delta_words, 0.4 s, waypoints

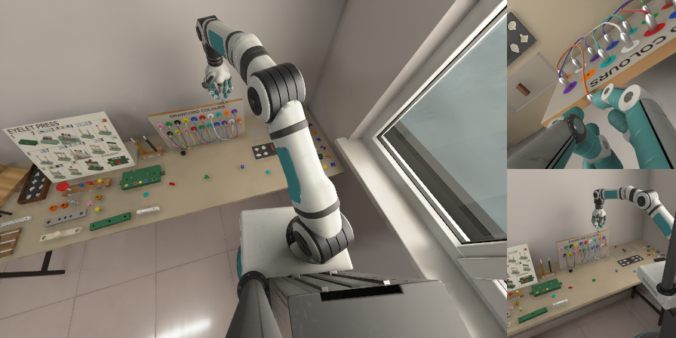R -147 521 679, -1 100 4, -26 -4 96, 38, tips 0 28 100, 15 -5 146, 15 21 147, -16 21 147, -16 -5 147. Base. Camera 837, 0 88 48, 100 0 0

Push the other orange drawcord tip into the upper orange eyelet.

R right 5 down 41 away 2 tipaway 0 open 1t500500500i500500500m500500499r500500500l501500500 B500500500
